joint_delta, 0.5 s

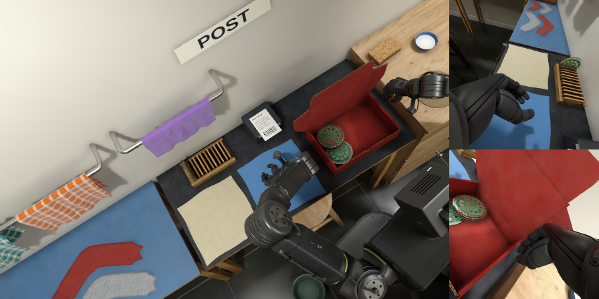R joints 84 100 -86 137 66 -57 40, 395 -345 152, 1 0 -100, 100 9 1, 4, tips 13 31 105, 18 47 105, 3 48 106, -11 48 102, -23 50 92. L joints 127 19 -136 117 -101 72 38, 519 141 160, 71 -15 -69, 21 -89 41, 19, tips 13 -24 104, 18 -55 105, 3 -56 105, -10 -55 102, -23 -57 91. Torso joints 657. Base. Camera 138 340 1502, 38 -10 -92, -67 -72 -19

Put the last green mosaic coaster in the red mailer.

R500500501500501499500499t501500500i500500500m500500500r500501500l500501500 L478560385385381463318499t500500500i500500500m500501500r500500500l500500500 B500500500
